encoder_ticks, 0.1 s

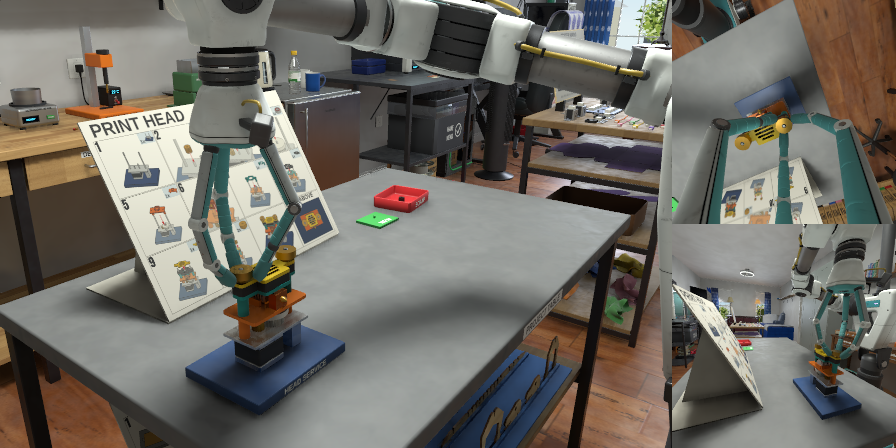R joints 107 -13 -84 66 -82 98 -142, 440 268 142, 0 -1 -100, 74 67 0, 23, tips 0 -18 200, 16 9 200, -15 8 200. Torso joints 277. Base. Camera -46 624 415, 65 -68 -34, -72 -69 0
3267,1897,1098,2793,1120,3166,430,23,0,-18,200,16,9,200,-15,8,200,277,0,0,2048

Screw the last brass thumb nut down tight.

3267,1897,1098,2794,1119,3166,430,5,0,-4,195,1,1,194,-1,0,194,277,0,0,2048
